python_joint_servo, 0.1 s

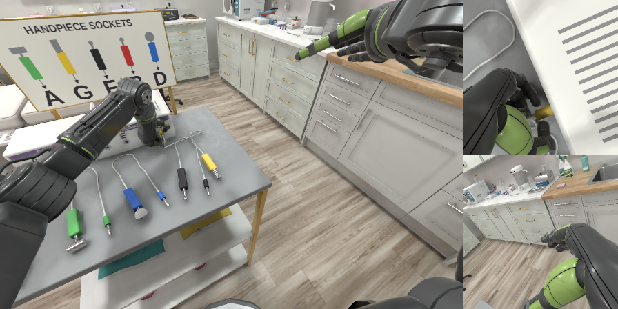R joints 130 67 -83 133 -118 98 -41, 444 -275 1216, 80 32 -50, 42 -91 8, 96, tips 15 -12 123, 21 106 124, 4 106 125, -13 107 122, -28 104 102. L joints 80 12 -64 51 58 -90 152, 684 99 888, 48 -52 -71, 23 -71 67, 12, tips 17 -28 106, 18 -66 108, 7 -44 71, -10 -41 63, -21 -39 57. Torso joints 333. Base. Camera 103 -20 1306, 70 -16 -69, -23 -97 0
right.servo_j([2.270, 1.175, -1.454, 2.319, -2.068, 1.713, -0.708])
right.gripper.move(0.096)
right.move_thumb(0.015, -0.012, 0.123)
right.move_index(0.021, 0.106, 0.124)
right.move_middle(0.004, 0.106, 0.125)
right.move_ring(-0.013, 0.107, 0.122)
right.move_little(-0.028, 0.104, 0.102)
left.servo_j([1.390, 0.206, -1.110, 0.884, 1.013, -1.573, 2.655])
left.gripper.move(0.012)
left.move_thumb(0.017, -0.028, 0.106)
left.move_index(0.018, -0.066, 0.108)
left.move_middle(0.007, -0.044, 0.071)
left.move_ring(-0.010, -0.041, 0.063)
left.move_little(-0.021, -0.039, 0.057)
torso.move(0.333)
base.move(0.000, 0.000, 0.000)

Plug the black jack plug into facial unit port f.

right.servo_j([2.270, 1.174, -1.454, 2.319, -2.067, 1.714, -0.707])
left.servo_j([1.392, 0.233, -1.102, 0.932, 1.019, -1.599, 2.669])
left.move_thumb(0.018, -0.028, 0.106)
left.move_index(0.017, -0.067, 0.108)
left.move_middle(0.007, -0.044, 0.073)
left.move_ring(-0.010, -0.041, 0.065)
left.move_little(-0.021, -0.039, 0.059)
